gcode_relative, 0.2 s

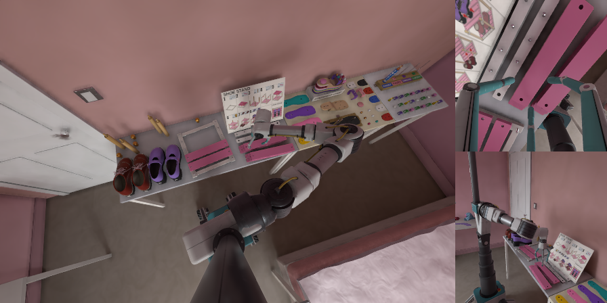R 388 -403 75, 0 0 -100, -99 14 0, 84, tips 0 -48 199, 42 24 199, -42 24 199. Base. Camera 36 -35 1148, 32 -15 -93, -44 -90 0

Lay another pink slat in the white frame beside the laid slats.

G91 G1 X-11.2 Y-37.0 Z-2.0 A0.4 B0.0 C-0.7 S83.7
